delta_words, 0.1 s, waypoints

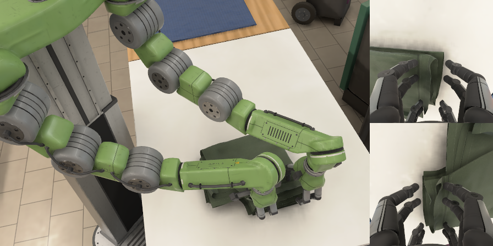R 97 1004 540, 1 98 22, -27 -21 94, 48, tips 18 -32 147, 18 32 147, -18 31 147, -18 -32 146. L 220 1004 579, -13 98 18, 27 21 -94, 55, tips 19 35 147, 18 -35 147, -18 -35 147, -18 35 146. Base. Camera 1064, -10 75 65, 99 13 0

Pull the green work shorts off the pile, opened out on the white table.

R down 12 tipnear 1 open 1t500500500i500500500m500500500r500500500 L down 12 tipaway 0 open 1i500500501m500499500r500500500 B500500500
